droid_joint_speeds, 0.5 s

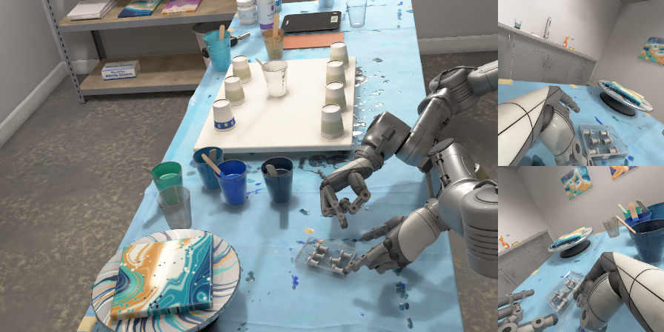R joints 50 33 -59 105 30 -38 103, 657 101 42, -8 85 -53, 100 9 0, 0, tips 22 47 87, 19 49 134, 6 47 81, -11 43 71. L joints 84 51 -92 125 -155 106 5, 624 192 51, 81 -20 -55, -28 -96 -6, 63, tips 10 3 134, 16 -105 136, 7 -47 80, -11 -44 71. Torso joints 539. Camera 585 1031 834, 21 -80 -56, -98 -16 -14

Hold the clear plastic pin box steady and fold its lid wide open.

[-0.02, -0.08, -0.01, -0.04, -0.07, -0.02, 0.02, 1.00, 0.000, 0.000, 0.000, 0.000, 0.000, 0.000, 0.000, 0.000, 0.000, 0.000, 0.000, 0.000, 0.17, -0.12, -0.27, -0.17, 0.08, -0.17, 0.19, 0.59, 0.000, -0.033, 0.003, 0.000, 0.031, 0.003, 0.000, 0.000, -0.008, 0.000, -0.001, -0.007, -0.020]
